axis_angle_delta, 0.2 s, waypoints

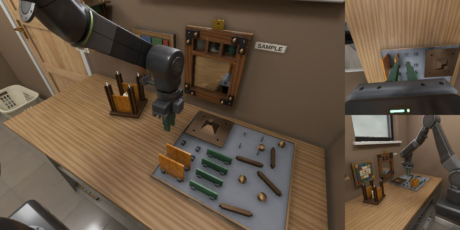R 546 -114 175, 0 1 -100, 100 1 0, 20. Base. Camera 186 -351 596, 64 40 -66, 51 -86 -3

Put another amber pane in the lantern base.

position: -2.3 -4.1 -1.9; rotation: -0.43 0.20 -0.88 0.8
